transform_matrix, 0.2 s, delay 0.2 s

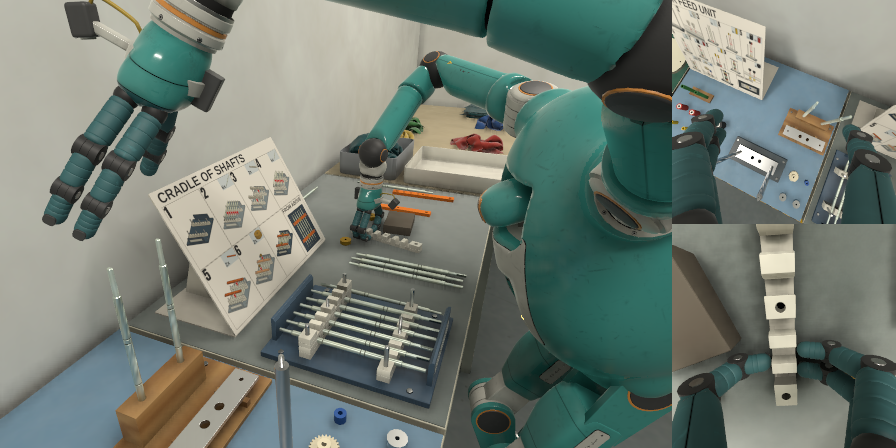R 401 -316 0, 1 0 -100, 47 88 0, 25, tips 0 -21 130, 12 21 131, -12 20 131. L 613 406 410, 51 10 -86, 10 -99 -5, 126, tips 0 75 146, 12 -74 146, -12 -74 146. Base. Camera 377 760 554, 9 -90 -43, -99 -11 1
right matrix: -0.883 0.469 0.008 0.401 0.469 0.883 -0.004 -0.316 -0.009 0.000 -1.000 0.000; gripper: 0.025; thumb: 0.000 -0.021 0.130; index: 0.012 0.021 0.131; middle: -0.012 0.020 0.131
left matrix: 0.857 0.101 0.506 0.613 0.060 -0.994 0.096 0.406 0.512 -0.051 -0.857 0.410; gripper: 0.126; thumb: 0.000 0.075 0.146; index: 0.012 -0.074 0.146; middle: -0.012 -0.074 0.146
base: 0.000 0.000 0.000

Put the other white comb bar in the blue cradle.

right matrix: -0.883 0.469 0.008 0.401 0.469 0.883 -0.004 -0.317 -0.009 0.000 -1.000 -0.001; gripper: 0.004; thumb: 0.000 -0.018 0.129; index: 0.012 0.014 0.130; middle: -0.012 0.014 0.131
left matrix: 0.857 0.101 0.506 0.613 0.060 -0.994 0.096 0.406 0.512 -0.052 -0.857 0.410; middle: -0.012 -0.074 0.147
